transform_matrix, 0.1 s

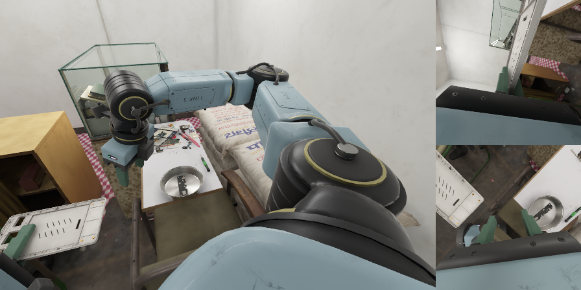R 397 -296 922, 30 0 -95, 20 -98 7, 54. L 501 -104 869, 67 -74 -1, 0 1 -100, 5. Camera 60 -80 1236, 36 -74 -57, -90 -44 0
right matrix: 0.931 0.203 0.303 0.397 0.214 -0.977 -0.004 -0.296 0.295 0.068 -0.953 0.922; gripper: 0.054
left matrix: -0.745 -0.001 0.667 0.501 -0.667 0.013 -0.745 -0.104 -0.008 -1.000 -0.010 0.869; gripper: 0.005

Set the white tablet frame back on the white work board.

right matrix: 0.937 0.044 0.346 0.400 0.068 -0.996 -0.059 -0.278 0.342 0.079 -0.936 0.921
left matrix: -0.745 -0.001 0.667 0.501 -0.667 0.012 -0.745 -0.104 -0.007 -1.000 -0.010 0.869; gripper: 0.000
